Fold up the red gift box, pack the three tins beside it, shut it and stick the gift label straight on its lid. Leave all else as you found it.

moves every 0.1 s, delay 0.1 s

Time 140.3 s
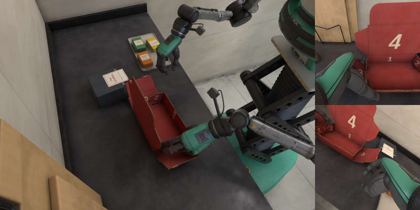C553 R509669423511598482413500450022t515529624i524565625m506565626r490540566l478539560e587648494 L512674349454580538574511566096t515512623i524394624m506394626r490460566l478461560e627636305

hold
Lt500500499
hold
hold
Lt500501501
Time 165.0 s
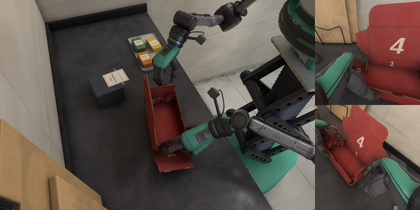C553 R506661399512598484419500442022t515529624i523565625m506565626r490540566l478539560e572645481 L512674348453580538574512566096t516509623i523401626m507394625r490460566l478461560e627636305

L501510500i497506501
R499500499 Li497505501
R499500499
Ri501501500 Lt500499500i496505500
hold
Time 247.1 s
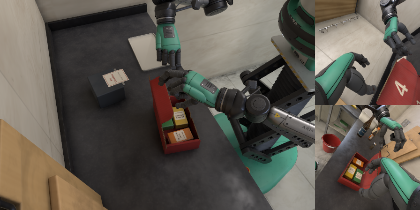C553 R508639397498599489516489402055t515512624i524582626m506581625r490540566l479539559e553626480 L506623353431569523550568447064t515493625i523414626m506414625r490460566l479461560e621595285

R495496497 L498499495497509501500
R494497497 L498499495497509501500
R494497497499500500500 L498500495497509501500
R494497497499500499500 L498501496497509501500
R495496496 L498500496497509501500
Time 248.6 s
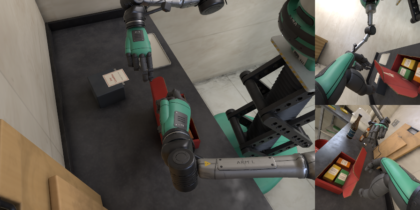C553 R486637386506598481515481403055t515511624i524582626m506582625r490540566l479539559e544611460 L501631338467575558461545419064t515493625i523414626m506414625r490460566l479461560e583589299

L499508497
hold
hold
L500499501
R500500500
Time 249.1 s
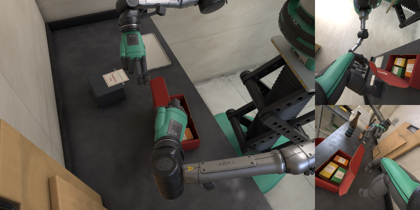C553 R484638385505598481515481403055t515511624i524582626m506582625r490540566l479539559e544611459 L501634337469575558457544421064t515493625i523414626m506414625r490460566l479461560e581590301

hold
L501499501
hold
hold
hold
R501511501498501500500 L498515502500499500500
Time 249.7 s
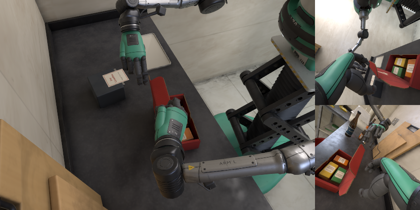C553 R483638385505598481515481403055t515511624i524582626m506582625r490540566l479539559e544611459 L501633337469575558457543421064t515493625i523414626m506414625r490460566l479461560e581590301

R502521501497502499500 L497529503
R502525502 L498532503500499500500
R501521501 L499524501
R502519501 L500519500i501501500
R502515500500502500500 L501516501500498501500
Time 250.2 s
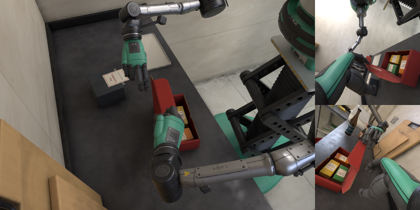C553 R484649386506598479513478403055t515511624i524582626m506582625r490540566l479539559e546617460 L500645338469575558458544421065t515493625i523411626m506414625r490460566l479461560e579596304

R504509501499510500500 L503511504499489501500i501504500
R506503501498519500500 L506508507499480501500i501504500
R509501502498525500500 L509504510499474501500i501504500m501503500
R510499501500527500500 L510501511497473500500i501503500m501504500
R510499499502527500500 L508500513496474499500
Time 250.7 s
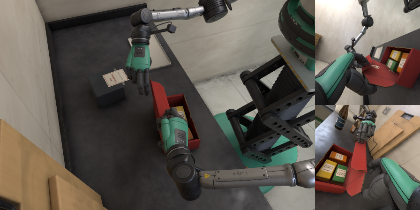C553 R487652386499597477485477404056t514511624i524582626m506582625r490540566l479539559e554629471 L502649340452574547482544412065t514493624i524415625m506412625r490460566l479461560e597594291

R510499494503525499500t501501500 L505500518496477498500
R509499489502521499500t503502500 L503500520497481498500t501497500m500502501
R506499487501514500500 L501500519499488498500t502495500i500499500
R504500488500507500500t504503500 L500501516500494499500t502494500
R503500489t504504500 L498501513t502493500i500498500
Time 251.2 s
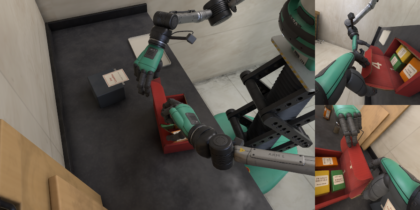C553 R491651383492598481452480415058t512509624i524582626m506582625r490540566l479539559e558634473 L504648347442577526512540409067t514497624i524415625m506416625r490460566l479461560e606591287

R505501492499500500500t505505500 L500502511500501500500t502492501m500499501
R511502497495497502500t505506501 L509504507501506501500t502492501
R518504502491494503500t506506501 L518506505501512502500m500498501
R520506505489490504500 L521509504499516501500t501494500
R520509504490488503500 L520512504496517499500
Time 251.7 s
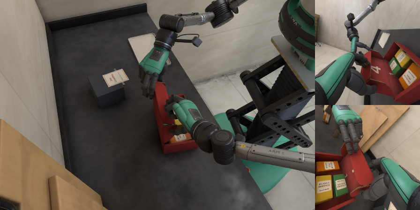C553 R497652381490596472456471415056t513511625i524582626m506582625r490540566l479539559e564638478 L509649351444576533502540409064t515493624i524414625m506414626r490460566l479461560e607592287

R517511502493487501500t506505500 L518515504494518498500e490496503
R515513501495487500500 L516517504492517498500
R513514500497487500500 L514518505489516497500t502495500
R511514499499489500500 L511517504489513497500m500503500
R506508498500493500500 L505511503493508498500m500504500
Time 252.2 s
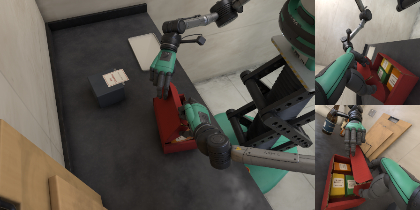C553 R505657383495592462477461411056t516511625i524582626m506582625r490540566l479539559e567641482 L519656352456582536475528407065t516492624i524414625m507411626r490460566l479461560e602591289

R502504498t503506499
R500501498t502507499 Lm500505500
Lt499495500
R500501499499499499500 L500502501499499499500m500506499
R502504502498497499500t502507500 L505506501497497497500t498496500m499506499
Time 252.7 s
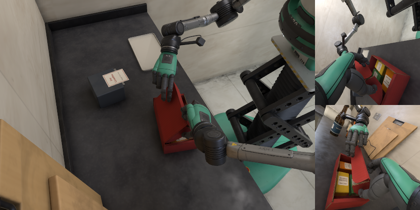C553 R506658383496592462480462410056t517511624i524582626m506582625r490540566l479539559e568641482 L520658353458584535471524407065t517492624i524414625m507411626r490460566l479461560e602590289

R505507504499497500500t501507500 L510509501495494495500m499507499
R507507505502502500500t501507500 L511509501492490496500t499496501
R509505504509505499500t500505500 L510507500488490498500
R509504501519498499500i500498499 L509505500483495499500m499505500r499501501
R508506499526491498500t501503500 L508505500479500500500
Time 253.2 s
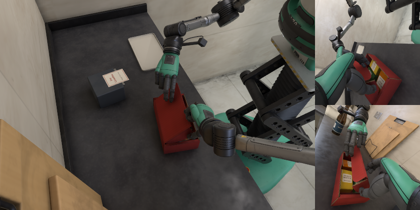C553 R510661385496595468478468408054t516515624i523585626m506582625r490540566l479539559e567640483 L525662352459590517484511402061t514491625i524414625m507415625r490460566l479461560e605586287

R507509500528492498500t500502500i501494499 L507507500476500500500t500499500
R506510500525496499500t499500500 L507506498479501501500t500502499e490487504
R505509497520498500500t499496500i501492500 L510499496490507500500t501503499m499502500e502498499
R503509493516497500500t499495500i501492501 L513492494501512498500t501503499
R501509491515492500500i501493501 L515486492506511497500m499500500r501499500
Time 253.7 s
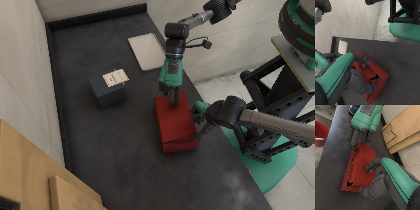C553 R513665385500600508487508401053t516515624i524583625m506582625r490540566l479539559e556632473 L530664351459591493477482404060t515491624i524414625m506417625r490460566l478461560e605583287

R500509492513490500500i500495501 L513485492506506498500m500497500
R500509496 L508490496
R500509500i501500500
R500508502i501502500
R500504502i501503500
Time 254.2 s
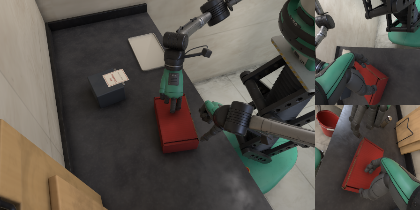C553 R513668383498598521497521402052t515512624i524577625m506582625r490540566l479539559e554629467 L534659348461592502469489405063t515492624i524414625m506414625r491459566l479461560e610583286

R500495502499500500500i500504500
R500488501498500500500i499504500
R499489500
hold
R500499500
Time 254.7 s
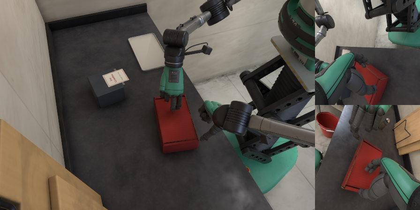C553 R512665383498598519497519402055t515512624i523582625m506582625r490540566l479539559e553629468 L534659349461592502469489405063t515492624i524414625m506414625r491459566l479461560e609583286

hold
hold
hold
L501500500
L501501499
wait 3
R495490506497504501500t500504500i500496500m500496500e499497509
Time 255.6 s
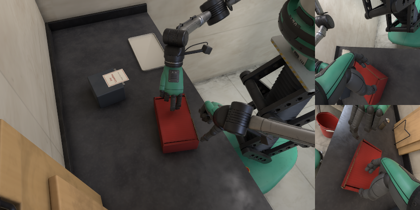C553 R512665383498598519497519402055t515512624i523582625m506582625r490540566l479539559e553629468 L534660348461592502469489405063t515492624i524414625m506414625r491459566l479461560e610583286

R488480513494509503500t500510500i500491500m500491500
R478474524487518508500t500512500i500488500m500488500
R471475533481525511500t500511500i500488500m500488500
R466477539479527512500t500503500i500498500m500498500
R463482540480526511500t501514497i499493499m500493498r500500498l500500498
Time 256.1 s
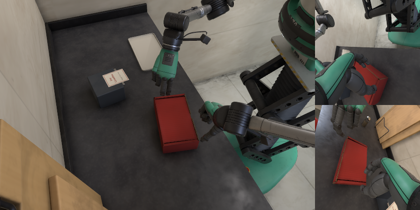C553 R502655393489599500467496406029t515524624i523568625m506568625r490540566l479539559e559632486 L534660348461592502469489405063t515492624i524414625m506414625r491459566l479461560e610583286

R461487540481526511500t500502500i500498500m500498500r500500501l501500500
R460491540482526511500t500506499i500495499m500496499r499500500
R461496539480528512500t501515495i499490497m499491497r500500498l500500499
R463500537479529513500t499497501i501501501m500501501r500500501l500500501
R471506529483524511500r500500501l500500501
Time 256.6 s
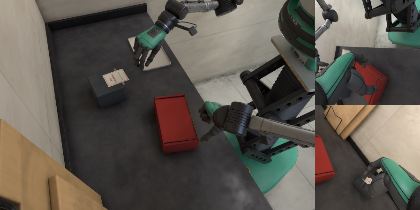C553 R481649413463590477433457440008t516538621i523560623m506561623r490540565l479539558e574640496 L534660348461592502469489405063t515492624i524414625m506414625r491459566l479461560e610583286

R479510520488517508500t499489503i501506502
R489508509494509504500i500502500m500502500
R496504503
hold
hold
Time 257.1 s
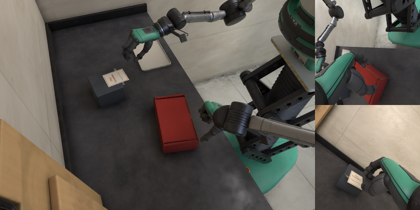C553 R472651420450582473427443462024t515527624i524566626m506567625r490540566l479539560e580645492 L534660348461592502469489405063t515492624i524414625m506414625r491459566l479461560e610583286

hold
hold
R500510500496500508500
R499521501492500516500
R500530502489500522500
R499531501487500524500
